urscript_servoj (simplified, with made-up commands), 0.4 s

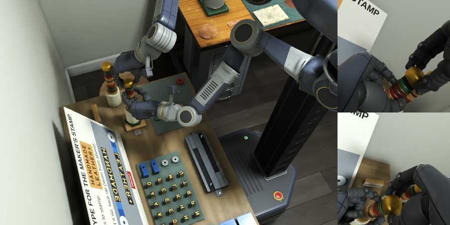R joints 36 90 -96 98 51 -85 92, 547 -165 1079, 0 0 -100, 90 -45 0, 26, tips 5 25 123, 26 64 125, 6 70 125, -10 43 56, -22 42 51. L joints -68 75 126 77 18 -60 -47, 545 -160 1028, 15 -95 -26, -99 -15 0, 14, tips 16 -27 124, 16 -66 125, 6 -45 63, -10 -43 56, -22 -42 51. Torso joints 696. Base. Camera 669 549 2022, -19 -50 -85, -94 35 0
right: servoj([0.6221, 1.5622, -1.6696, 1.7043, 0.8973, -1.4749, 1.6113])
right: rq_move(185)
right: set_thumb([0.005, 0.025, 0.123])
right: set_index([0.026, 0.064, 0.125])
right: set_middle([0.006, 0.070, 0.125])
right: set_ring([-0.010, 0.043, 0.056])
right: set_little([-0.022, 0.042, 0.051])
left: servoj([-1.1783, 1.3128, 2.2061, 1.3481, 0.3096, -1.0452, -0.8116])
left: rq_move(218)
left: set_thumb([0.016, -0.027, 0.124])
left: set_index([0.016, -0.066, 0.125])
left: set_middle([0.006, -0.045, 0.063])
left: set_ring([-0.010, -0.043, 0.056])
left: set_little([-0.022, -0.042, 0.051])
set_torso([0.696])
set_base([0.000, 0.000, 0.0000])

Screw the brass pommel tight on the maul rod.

right: servoj([0.6190, 1.5629, -1.6687, 1.6999, 0.9024, -1.4842, 1.6149])
right: rq_move(134)
right: set_thumb([0.009, 0.013, 0.123])
right: set_index([0.026, 0.078, 0.125])
right: set_middle([0.007, 0.081, 0.125])
right: set_ring([-0.010, 0.041, 0.059])
right: set_little([-0.022, 0.042, 0.053])
left: servoj([-1.1762, 1.3123, 2.2063, 1.3479, 0.3084, -1.0444, -0.8104])
left: rq_move(255)
left: set_thumb([0.020, -0.061, 0.110])
left: set_index([0.021, -0.032, 0.109])
left: set_ring([-0.011, -0.043, 0.056])
set_base([0.000, 0.000, -0.0001])
